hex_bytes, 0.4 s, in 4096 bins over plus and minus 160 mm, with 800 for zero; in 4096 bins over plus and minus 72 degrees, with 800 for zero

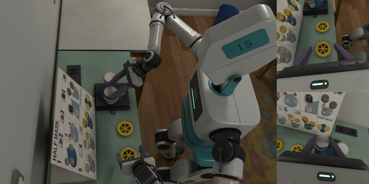R -3 982 680, -65 74 -17, -25 0 97, 61. L 104 1080 404, -15 78 61, 97 0 24, 98. Camera 1975, 11 82 57, 99 -13 0

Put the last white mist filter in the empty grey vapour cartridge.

7C67F48248008008008888008008008008008003B8
